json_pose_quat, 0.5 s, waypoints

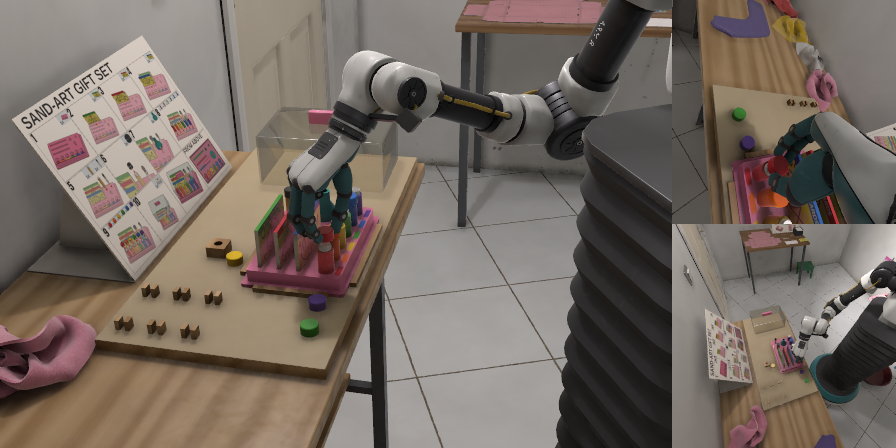R 435 -287 952, 1 1 -100, 94 34 1, 19, tips 16 30 124, 24 64 125, 6 63 125, -10 43 56, -22 42 51. Base. Camera 664 750 1541, -20 -85 -48, -97 26 -5
{"arm": {"position": [0.435, -0.287, 0.952], "rotation": [0.003, 0.573, 0.820, 0.007], "gripper": 0.019, "thumb": [0.016, 0.030, 0.124], "index": [0.024, 0.064, 0.125], "middle": [0.006, 0.063, 0.125], "ring": [-0.010, 0.043, 0.056], "little": [-0.022, 0.042, 0.051]}, "base": [0.000, 0.000, 0.000]}

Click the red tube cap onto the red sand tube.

{"arm": {"position": [0.436, -0.287, 0.949], "rotation": [0.002, 0.573, 0.819, 0.007], "gripper": 0.005, "thumb": [0.016, 0.042, 0.120], "index": [0.023, 0.058, 0.124], "middle": [0.006, 0.057, 0.123], "ring": [-0.011, 0.043, 0.056], "little": [-0.021, 0.042, 0.051]}, "base": [0.000, 0.000, -0.001]}
